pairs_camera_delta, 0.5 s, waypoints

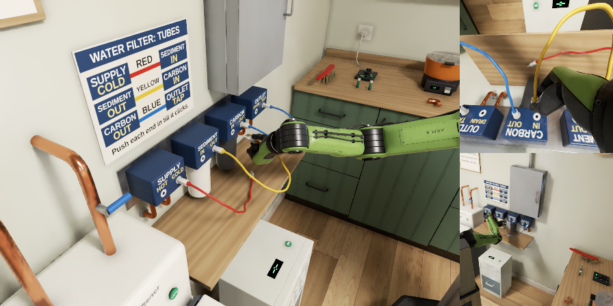R 76 -39 975, -42 -47 78, -15 88 45, 3, tips 15 35 124, 16 59 125, 7 45 63, -10 44 56. Base. Camera 701, -1 -82 -57

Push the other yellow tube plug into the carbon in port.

position x=-23 y=-10 z=+2 rotation rx=+0.7 ry=-0.9 rz=-6.0 grip=-3 thumb thumb_x=+3 thumb_y=+15 thumb_z=-5 index index_x=+2 index_y=-16 index_z=-6 middle middle_x=+0 middle_y=+0 middle_z=+1 ring ring_x=+0 ring_y=+0 ring_z=+0
